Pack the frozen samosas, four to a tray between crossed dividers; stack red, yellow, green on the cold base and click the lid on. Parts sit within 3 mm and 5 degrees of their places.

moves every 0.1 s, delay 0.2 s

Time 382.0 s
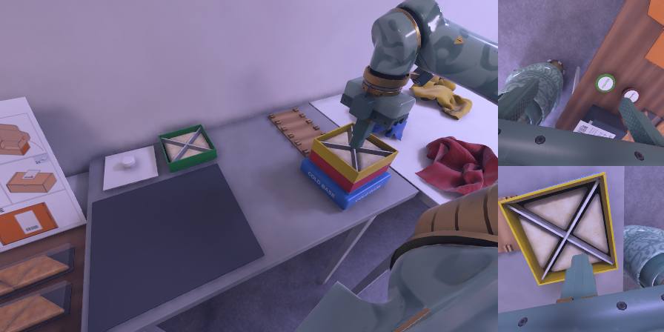C545 R555573346500600500550500413000e615538307 L390571194500600500435500576110e408538128 E460546

R445507510500501501500e464480539
R445510510500501501500e461480536
R447511510e459482531
R447512510500501501500
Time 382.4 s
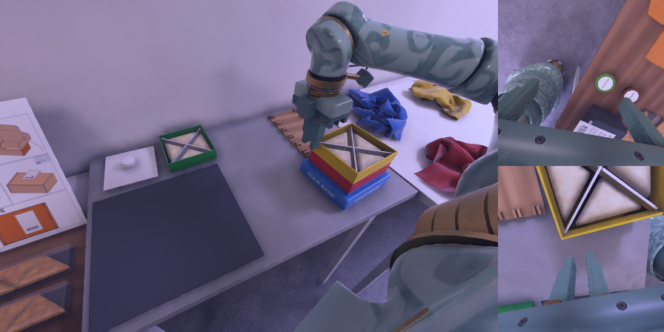C545 R531577351500600500548500413016e601532325 L390572194500600500435500576110e408539128 E460546

R446513510500502501500
R446514510
R446513510501501502500
R446513510
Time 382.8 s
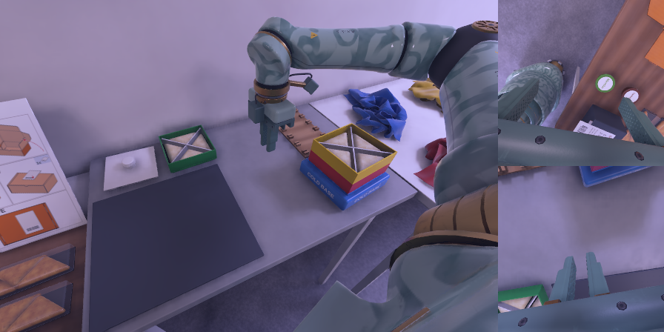C545 R507582355501600499547499411016e581525338 L390571194500600500435500576110e408538128 E460546

R447513510501501501500
R447513511
R449513510501501501500
R453512509
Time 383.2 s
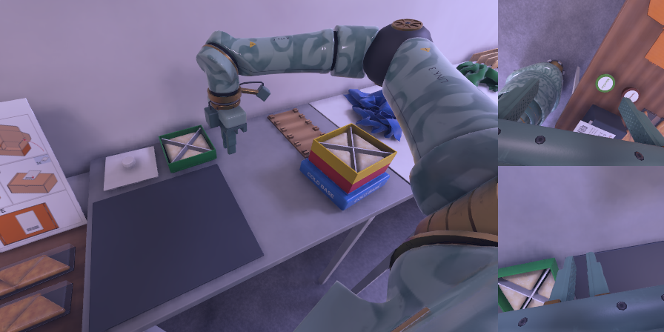C545 R484588360500600500545500411016e557526345 L390571194500600500435500576110e408538128 E460546

R465509507
R477505505501501501500
R489502503
hold
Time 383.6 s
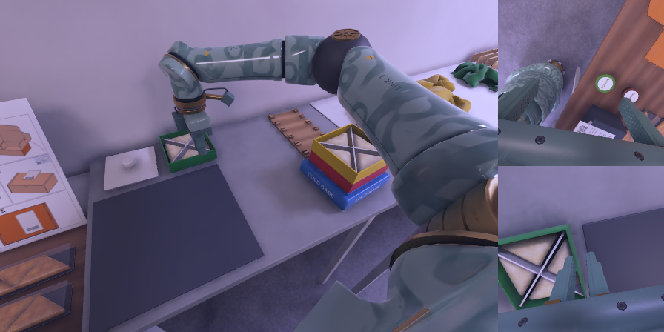C545 R466592363500600500544500410016e537530345 L390572194500600500435500576110e408538128 E460546

R500500500
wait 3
R501499500
hold
hold
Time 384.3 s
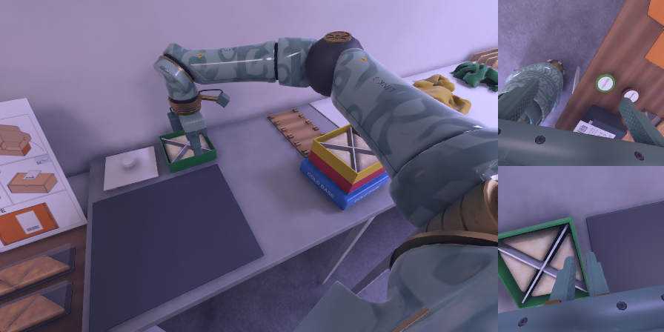C545 R464593364499600501544501410016e534530344 L390572194500600500435500576110e408538128 E460546

hold
R500506501
R500512502499500500500
R500513502
R500511501
R501506499
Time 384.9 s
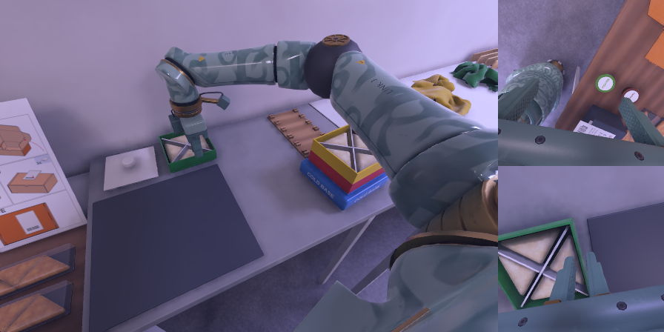C545 R464595364500600500544500410016e533532344 L390572194500600500435500576110e408538128 E460546

R501501499
hold
hold
R500500500500500500484
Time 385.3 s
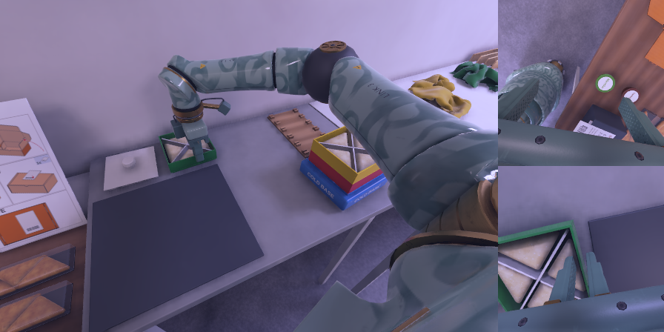C545 R464598364499600500544500410016e533534344 L390571194500600500435500576110e408538128 E460546

hold
hold
hold
R500499499
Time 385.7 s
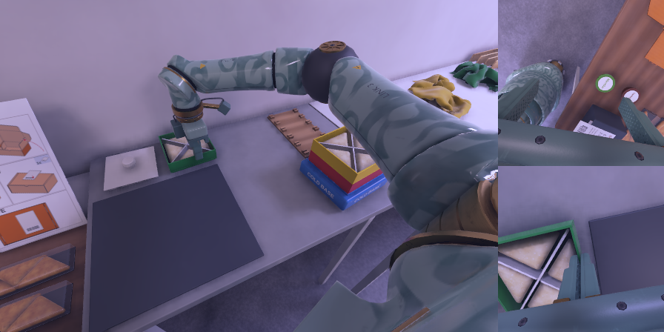C545 R464599364499600500544500410002e533534344 L390572194500600500435500576110e408538128 E460546

R500495499501500501500
R500490500
R501486501501500501500
R502485502502500501500
R505484505502500502500
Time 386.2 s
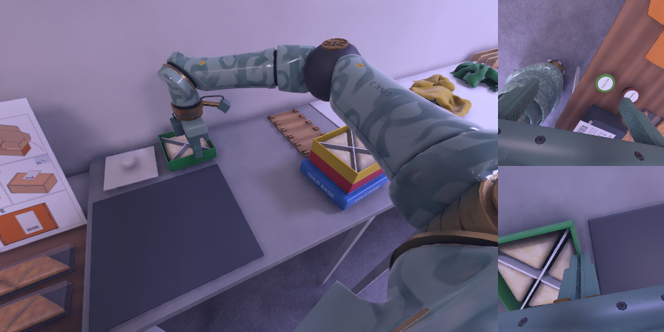C545 R464596364499600500544501410002e534533344 L390571194500600500435500576110e408538128 E460546

R510485508
R516485511501499501500e513489502
R520487513
R523487514
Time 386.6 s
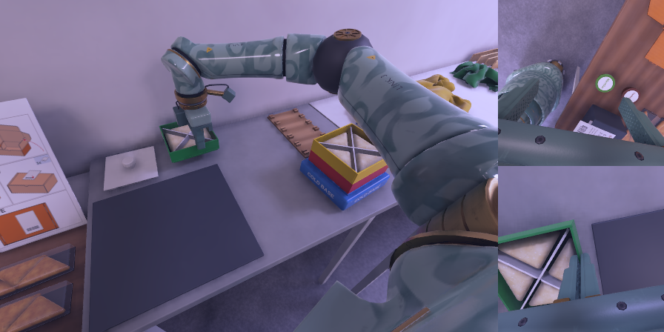C545 R467590367497600502544503410002e537530345 L390571194500600500435500576110e408538128 E460546

R525487513501499500500
R526487510
R526488507
R527487505500499500500
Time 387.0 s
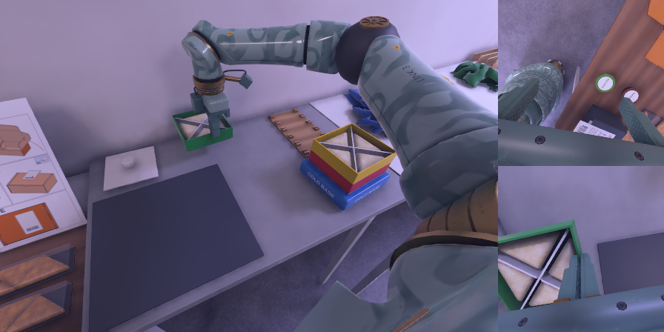C545 R477585373497600503545504411002e545526345 L390571194500600500435500576110e408538128 E460546

R527488503
R527488502
R528489500
R527489497
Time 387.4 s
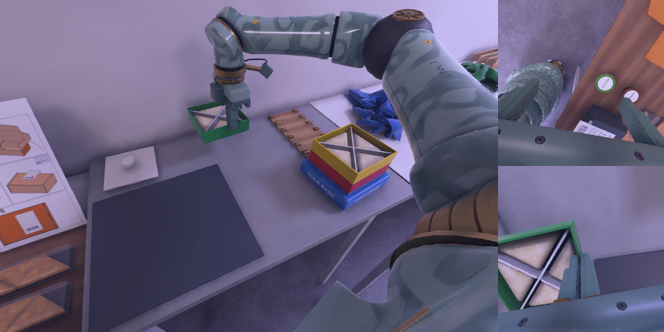C545 R489580375497600502546503412002e556523345 L390571194500600500435500576110e408538128 E460546

R527490496500499500500
R526490495
R526490494
R526491494
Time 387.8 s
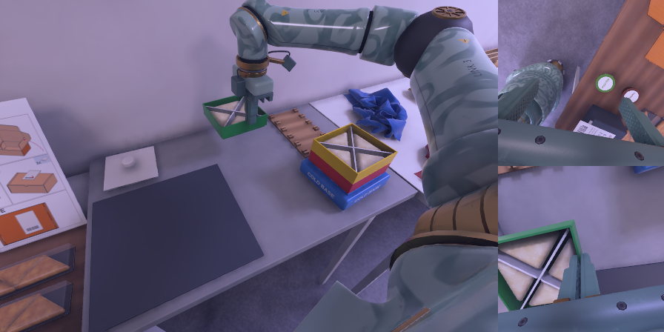C545 R501576374497600502547503412002e567522343 L390571194500600500435500576110e408538128 E460546

R525491494500499500500
R524491492
R523491491
R522492492
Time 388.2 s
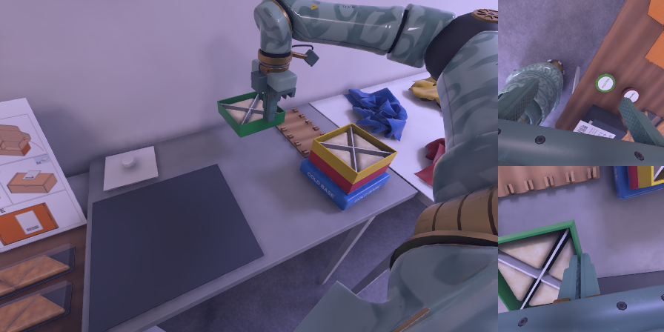C545 R512572371497600502548503412002e578522339 L390571194500600500435500576110e408538128 E460546

R522493492
R521493491501499500500
R520494491
R519494492
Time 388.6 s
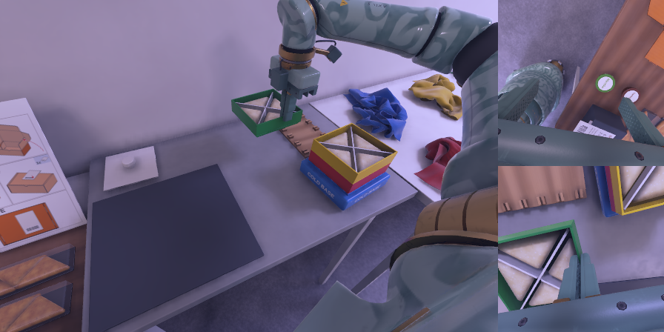C545 R522570367497600502548503412002e587524335 L390571194500600500435500576110e408538128 E460546

R518494492
R517494492
R516495492
R515496492
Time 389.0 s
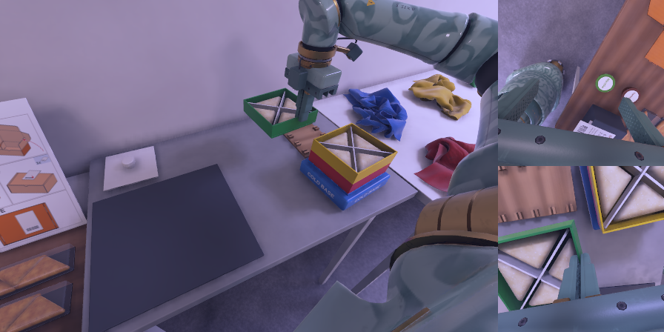C545 R531568364497600503549503413002e595526330 L390571194500600500435500576110e408538128 E460546

R515496493
R515497492500499500500
R514497492
R513498492
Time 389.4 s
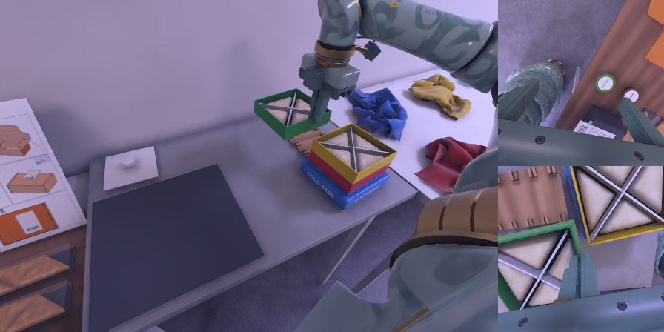C545 R538566360497600502549503413002e600529326 L390571194500600500435500576110e408538128 E460546

R513498493
R513498493
R513498492
R512499492
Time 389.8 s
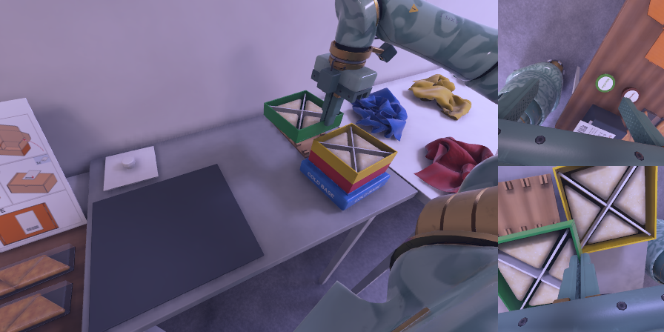C545 R543566357498600502550503413002e604532322 L390571194500600500435500576110e408538128 E460546

R512499493
R512498493
R512498493
R512499492e507510489
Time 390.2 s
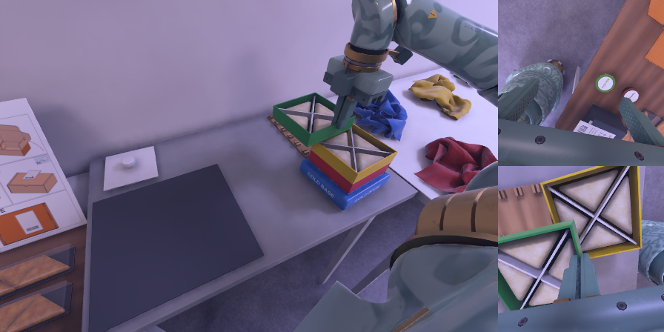C545 R549566354497600502550503413002e608535318 L390571194500600500435500576110e408538128 E460546

R513499492
R513499492
R514499492500499500500
R515499491e510500486
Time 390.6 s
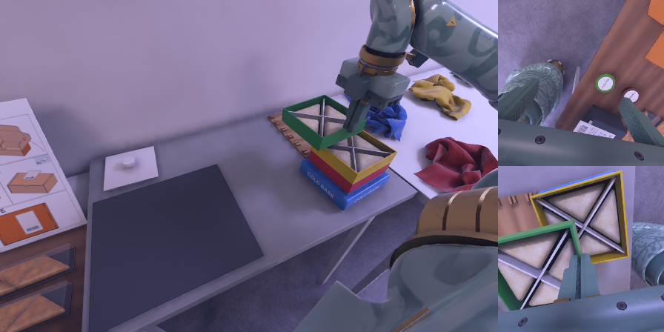C545 R554566351497600502550503413002e611539313 L390571194500600500435500576110e408538128 E460546

R516498490e511499483
R517498489e511500482
R518499489e511499479 Le501499500
R517500489e510499479
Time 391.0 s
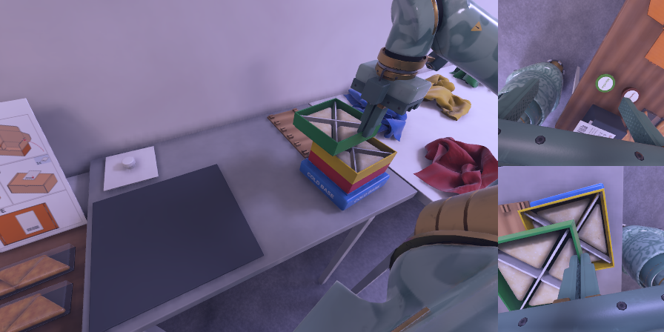C545 R561566347497600502550503414002e615540307 L390572195500600500435500576110e408538128 E460546

R515499490e509496480
R511499493e507497485
R508499495e504498490
Re502498495
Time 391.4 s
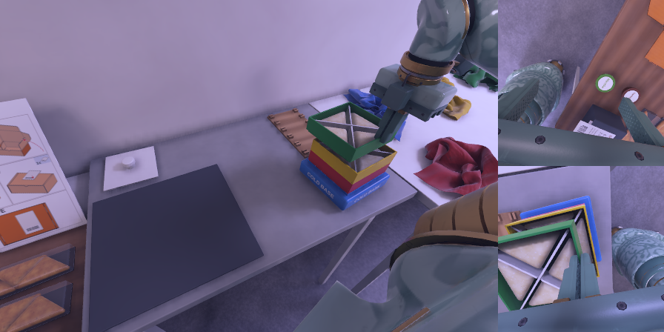C545 R568566342497600502550503414002e620539298 L390571194500600500435500576110e408538128 E460546

R501499499
hold
hold
R504500498501499502500
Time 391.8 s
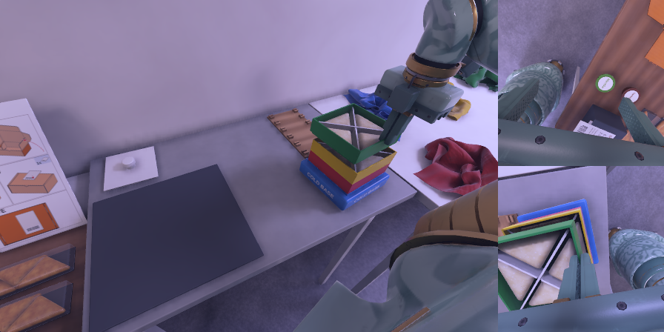C545 R570567342498600502550503414002e621538295 L390572194500600500435500576110e408538128 E460546

R506501497502499503500
R506503497
R504505498501500501500
R502505499501500502500
